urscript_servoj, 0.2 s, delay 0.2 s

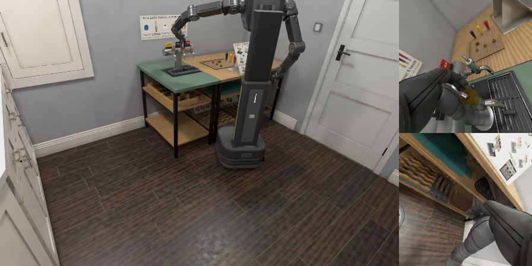R joints -40 13 0 83 1 -11 -2, 164 -298 723, -7 -19 -98, 99 13 -10, 81, tips 13 -10 103, 18 89 104, 3 90 105, -11 90 102, -24 88 86. L joints 46 76 -79 54 146 -48 -88, 438 569 993, 0 0 -100, -82 57 0, 28, tips 12 -19 104, 21 -59 105, 6 -59 105, -9 -36 47, -18 -35 43. Torso joints 926. Base. Camera -1841 671 1515, 83 -11 -55, -10 -99 5
servoj([-0.6935, 0.2204, 0.0033, 1.4536, 0.0239, -0.1989, -0.0350]) # right
rq_move(0) # right
set_thumb([0.013, -0.010, 0.103]) # right
set_index([0.018, 0.089, 0.104]) # right
set_middle([0.003, 0.090, 0.105]) # right
set_ring([-0.011, 0.090, 0.102]) # right
set_little([-0.024, 0.088, 0.086]) # right
servoj([0.8032, 1.3190, -1.3725, 0.9505, 2.5432, -0.8323, -1.5306]) # left
rq_move(166) # left
set_thumb([0.012, -0.019, 0.104]) # left
set_index([0.021, -0.059, 0.105]) # left
set_middle([0.006, -0.059, 0.105]) # left
set_ring([-0.009, -0.036, 0.047]) # left
set_little([-0.018, -0.035, 0.043]) # left
set_torso([0.926])
set_base([0.000, 0.000, 0.0000])

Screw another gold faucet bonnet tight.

servoj([0.8034, 1.3191, -1.3731, 0.9508, 2.5417, -0.8332, -1.5290]) # left
rq_move(145) # left
set_thumb([0.012, -0.015, 0.104]) # left
set_index([0.021, -0.063, 0.106]) # left
set_middle([0.006, -0.063, 0.105]) # left
set_base([0.000, 0.000, -0.0002])
